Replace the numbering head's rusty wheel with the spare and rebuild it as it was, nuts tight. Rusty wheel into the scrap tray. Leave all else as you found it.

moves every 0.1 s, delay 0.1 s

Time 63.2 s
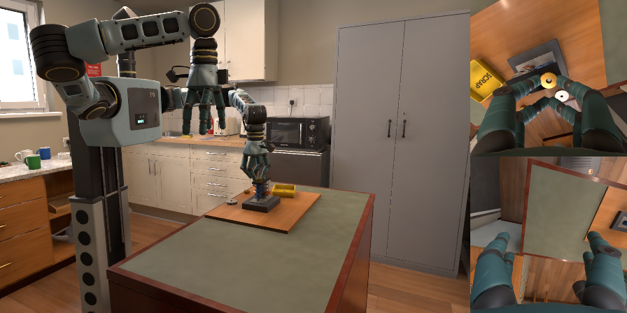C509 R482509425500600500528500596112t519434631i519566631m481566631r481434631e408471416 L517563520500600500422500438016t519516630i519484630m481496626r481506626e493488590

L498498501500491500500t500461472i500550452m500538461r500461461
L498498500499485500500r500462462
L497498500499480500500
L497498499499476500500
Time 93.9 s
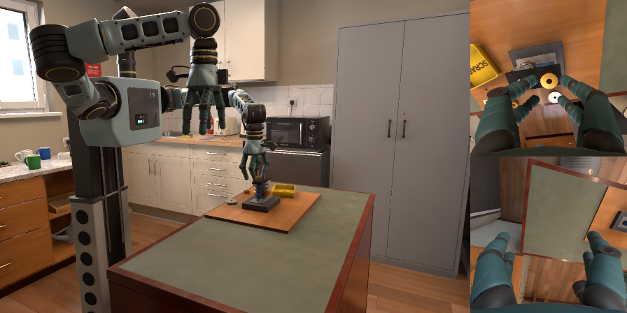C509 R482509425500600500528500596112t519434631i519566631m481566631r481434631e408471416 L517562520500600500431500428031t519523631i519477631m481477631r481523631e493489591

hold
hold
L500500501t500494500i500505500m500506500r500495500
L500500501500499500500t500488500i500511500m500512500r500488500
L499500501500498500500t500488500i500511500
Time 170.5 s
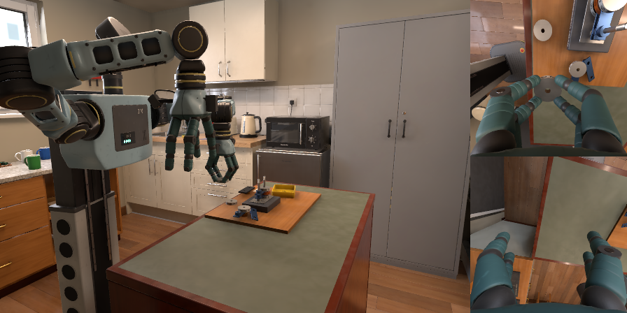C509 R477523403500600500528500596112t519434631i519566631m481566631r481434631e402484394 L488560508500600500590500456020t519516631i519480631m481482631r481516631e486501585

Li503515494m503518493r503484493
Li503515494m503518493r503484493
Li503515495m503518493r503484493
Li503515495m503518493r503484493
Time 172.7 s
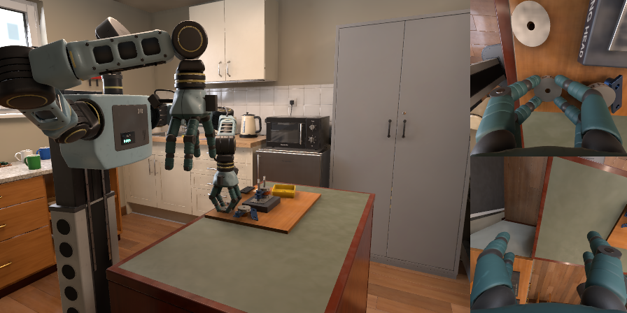C509 R477523403500600500528500596112t519434631i519566631m481566631r481434631e402484394 L491587509500600500590500456020t519516631i519480631m481482631r481516631e486514583

Li503515495m503518493r503484493
Li503515494m503518493r503484493
Li503515494m503518493r503484493
Li503515494m503518493r503484493
Lt499495498i502509497m502511496r502490496
Lt500499500i500501500m500502500r500498500
L500496501t500502500i500498500m500498500r500502500
L500489501t500504500i500496500m500496500r500504500
L500476501t500509500i500492500m500493500r500509500
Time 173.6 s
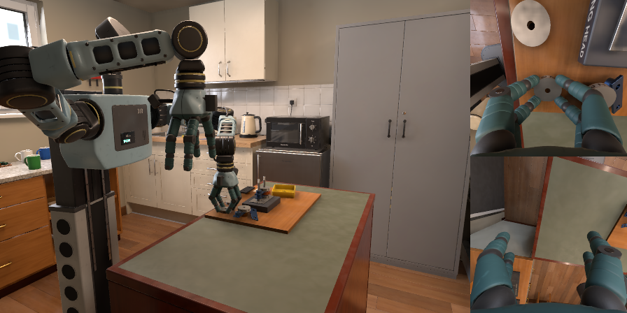C509 R477523403500600500528500596112t519434631i519566631m481566631r481434631e402484394 L491587509500600500590500456025t519519631i519478631m481479631r481519631e486513583

L501456502t499514500i500487500m500487500r500514500
Re502499501 L506442503t499510500i500493500m500491500r500511500e499473506
L516436506500501500500m500495500r500506500e498469508
L528440510500502500500t500501500e498475505
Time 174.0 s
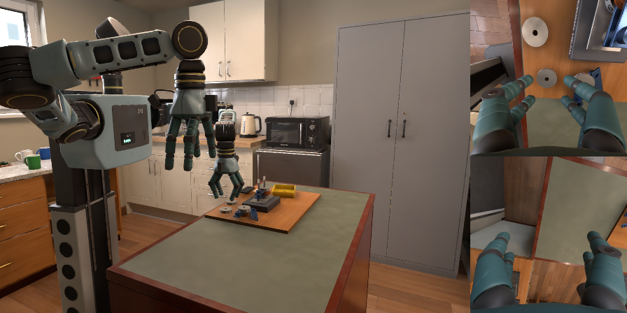C509 R477523403500600500528500596112t519434631i519566631m481566631r481434631e402484394 L492573509500600500590500456046t518530631i519469631m481469631r481530631e486509585

L544452515500504500500e497482507
L555466518500504500500
L561480521500505500500
L557491519500504500500
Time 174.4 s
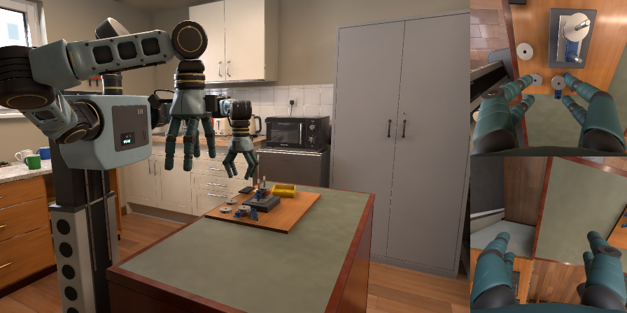C509 R477523403500600500528500596112t519434631i519566631m481566631r481434631e402485394 L507557513500600499588500452046t519531631i519469631m481469631r481530631e485501587

L541504514
L524512509501502499500
L510512504
hold
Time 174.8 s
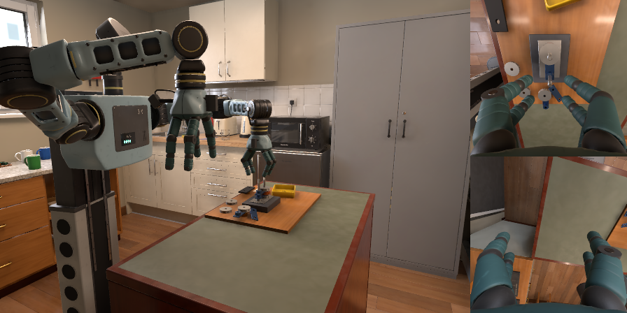C509 R477523403500600500528500596112t519434631i519566631m481566631r481434631e402485394 L521558518499600500586501449046t519531631i519469631m481469631r481530631e485502586

hold
hold
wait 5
L498500502
L498500503
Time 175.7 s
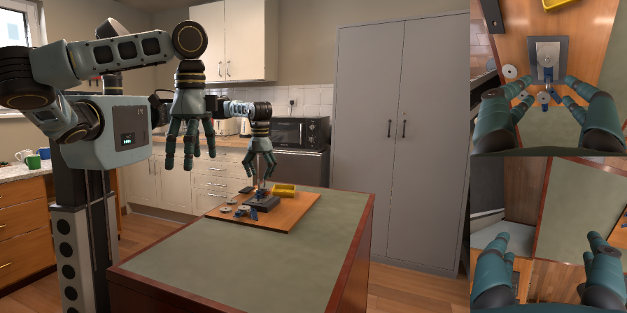C509 R477523403500600500528500596112t519434631i519566631m481566631r481434631e402485394 L521559518500600500586500449046t519531631i519469631m481469631r481530631e486503586

hold
hold
hold
L499509500t500496500i500503500m500504500r500497500
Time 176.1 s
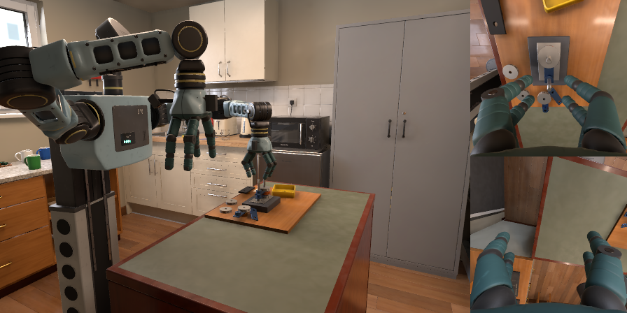C509 R477523403500600500528500596112t519434631i519566631m481566631r481434631e402485394 L521559518500600500586500449046t519531631i519469631m481469631r481530631e485503586

L499521500t500495500i500505500m500505500r500495500
L499533500t500495500m500505500
L499538501t500495500i500505500m500505500r500495500
L499536501t500495500i500505500m500505500r500495500
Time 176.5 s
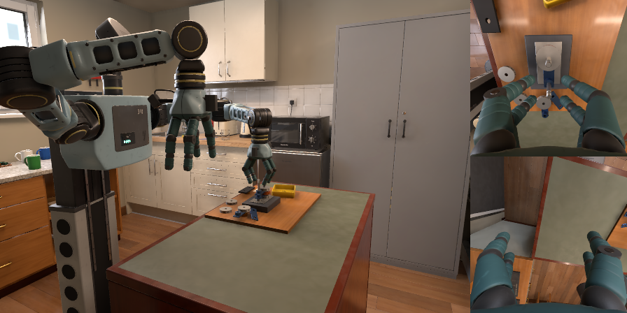C509 R477523403500600500528500596112t519434631i519566631m481566631r481434631e402485394 L521567518500600500586500449037t519526631i519473631m481473631r481526631e486505586

L498529501t500495500i500505500m500506500r500495500
L499517501t500495500i500505500m500505500r500495500
Lt500495500i500505500m500505500r500495500
L499501501t500495500i500504500m500506500r500495500
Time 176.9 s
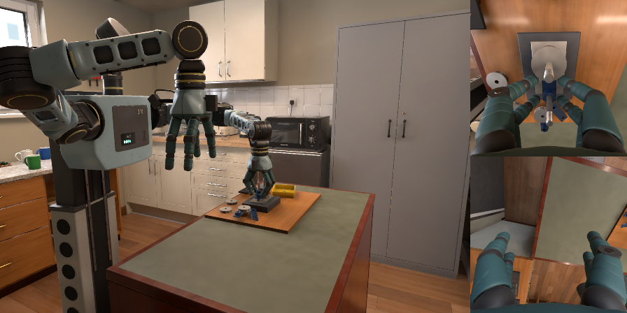C509 R477523403500600500528500596112t519434631i519566631m481566631r481434631e402485394 L521576518500600500586500449026t519520631i519478631m481479631r481521631e486510585

Lt500495500i500504500m500505500r500495500
Lt500499500i500504500m500505500r500495500
Lt500501500i500504500m500501500r500501500
Lt500496499i500504499m500506498r500495498
L499500501t500490497i500511496m500513495r500487495
Lt500484494i500518492m500520491r500478491
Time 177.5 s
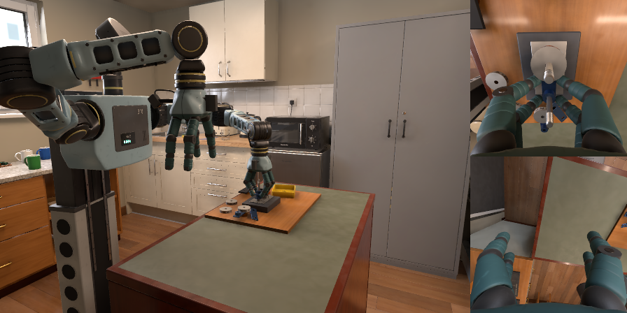C509 R477523403500600500528500596112t519434631i519566631m481566631r481434631e402485394 L521576518500600500586500449019t519518631i519483631m481483631r481519631e486510585

Lt500484493i500520491m500521490r500477490
Lr500479491
Lt500486494m500521490
L499498501
L499497501
L499495501
L499493501
L499493501
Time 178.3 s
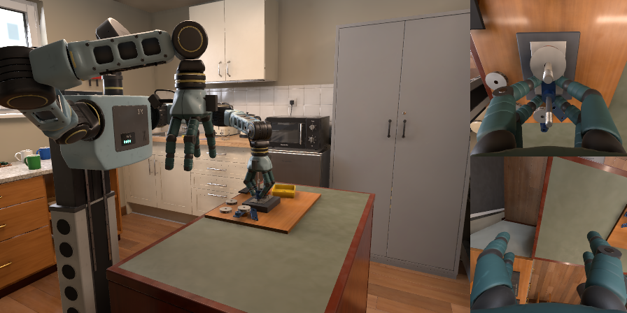C509 R477523403500600500528500596112t519434631i519566631m481566631r481434631e402485394 L521576518500600500586500449016t519516631i519483631m481484631r481517631e486509585

hold
hold
hold
L499493501
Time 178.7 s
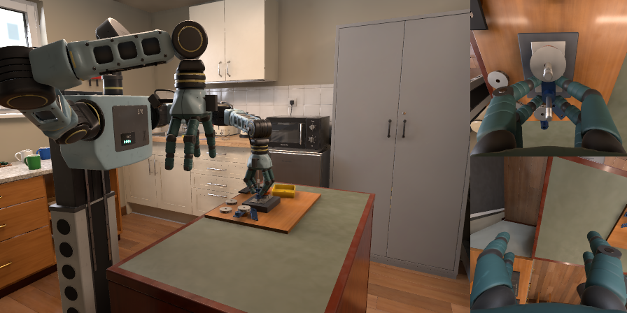C509 R477523403500600500528500596112t519434631i519566631m481566631r481434631e402485394 L521574518500600500586500449016t519516631i519483631m481484631r481517631e486509586

L498487501
L499475501
L499466501
L499456501
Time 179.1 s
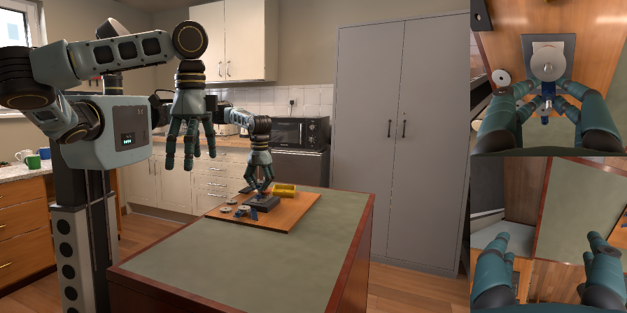C509 R477523403500600500528500596112t519434631i519566631m481566631r481434631e402485394 L521570518500600500586500449016t519516631i519483631m481484631r481517631e486508586

L497451499
L494453494e500480494
L490460487e501480488
L483480477
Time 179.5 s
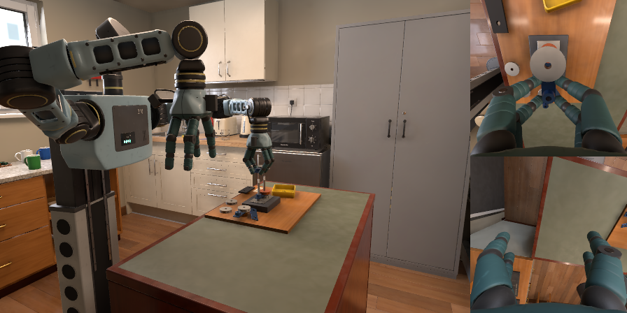C509 R477523403500600500528500596112t519434631i519566631m481566631r481434631e402484394 L520554517500600500586500449016t519516631i519483631m481484631r481517631e485502586

L477501468
L472520461500501500500
L471530459
L471536460
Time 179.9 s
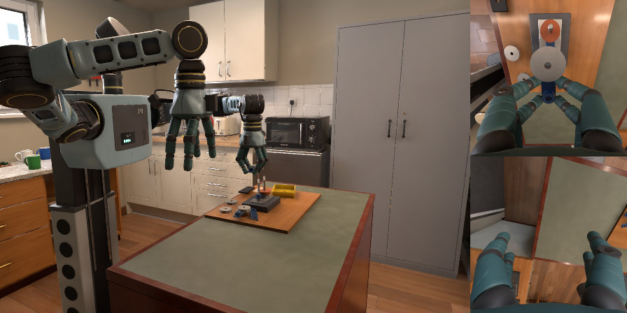C509 R477523403500600500528500596112t519434631i519566631m481566631r481434631e402484394 L513555506500600500586500449016t519516631i519483631m481484631r481517631e486499579

L472538462500501500500
L476542468
L480545474
L487545484
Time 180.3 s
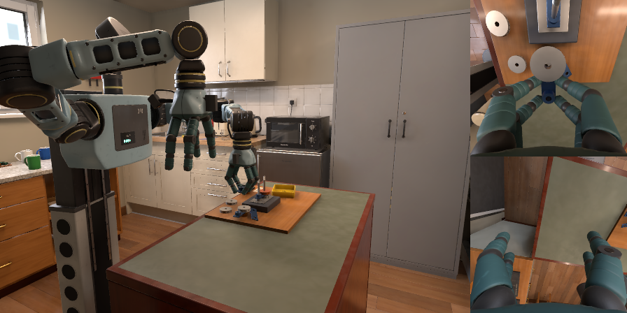C509 R477523403500600500528500596112t519434631i519566631m481566631r481434631e402484394 L503570492500600501585501448016t519516631i519483631m481484631r481517631e488507566

L493541493
L497529499
L499517501
L499507501
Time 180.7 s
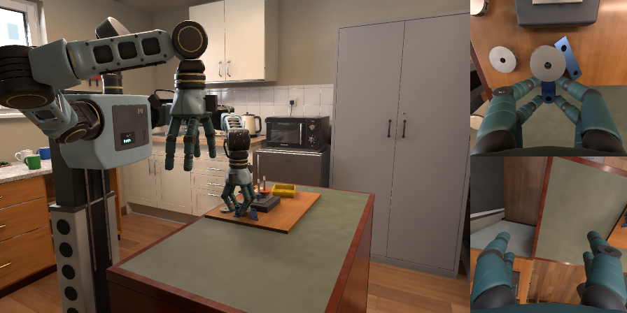C509 R477523403500600500528500596112t519434631i519566631m481566631r481434631e402484394 L502582490500600501585500448016t519516631i519483631m481484631r481517631e487512564

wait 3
L499500502t500490497i500515494m500516494r500484494
Lt500497499i500505498m500506498r500494498
Lt500501500i500499500m500499500r500501500
Lt500503500i500497500m500497500r500503500
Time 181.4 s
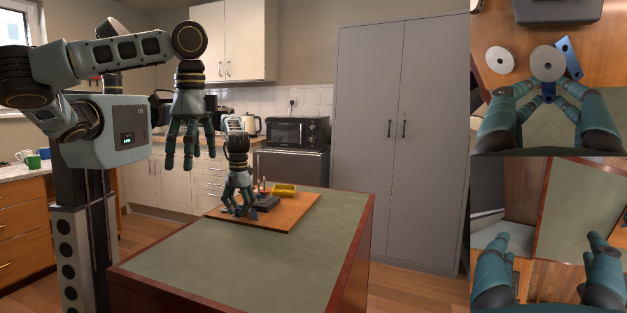C509 R477523403500600500528500596112t519434631i519566631m481566631r481434631e402484394 L501583490500600500585500448018t519516631i519483631m481484631r481517631e487512564

Lt500505500i500495500m500495500r500505500
Lt500517500i500483500m500482500r500517500
Lt500520500i500482500m500480500r500519500
Lt500515500m500484500r500515500
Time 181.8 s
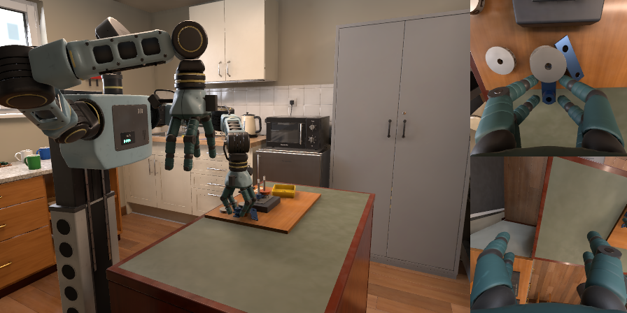C509 R477523403500600500528500596112t519434631i519566631m481566631r481434631e402484394 L502583490500600500585500448037t519527631i519474631m481474632r481526631e487513564

hold
Lm500497500
L499498501r500501500
L499492501
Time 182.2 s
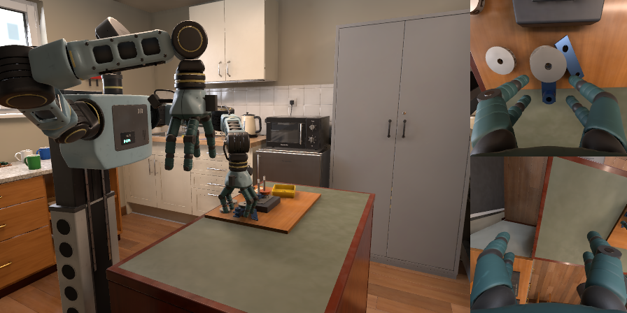C509 R477523403500600500528500596112t519434631i519566631m481566631r481434631e402484394 L501583490500600500585500448058t519537631i519463631m481463631r481537631e487513564

L500483501
L500468502
L501454504
L507446513
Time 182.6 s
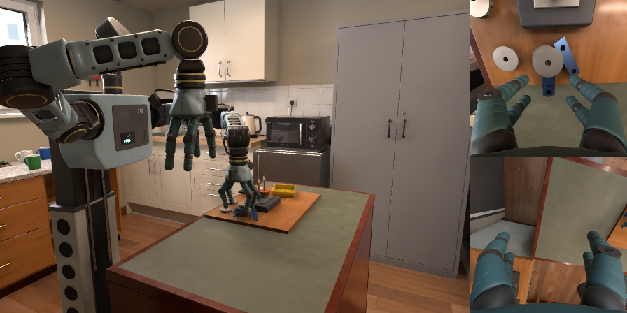C509 R477523403500600500528500596112t519434631i519566631m481566631r481434631e402484394 L502574490500600500585500448059t519537631i519463631m481463632r481537631e487509565

L514446524
L524459539500499500500
L530473550
L535485557500498501500
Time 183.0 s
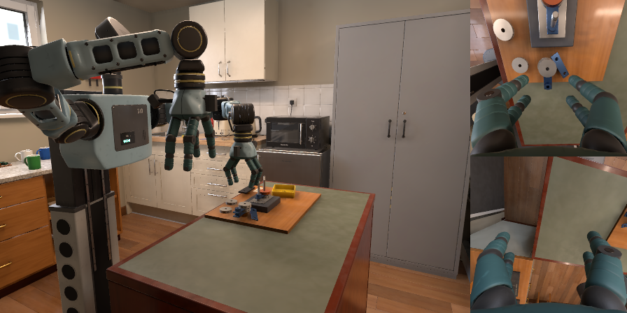C509 R477523403500600500528500596112t519434631i519566631m481566631r481434631e402484394 L507560498501600500586500448059t519537631i519463631m481463632r481537631e487503571

L536491559
L536495559500498500500
L534498556e492497531
L527503544e494501522
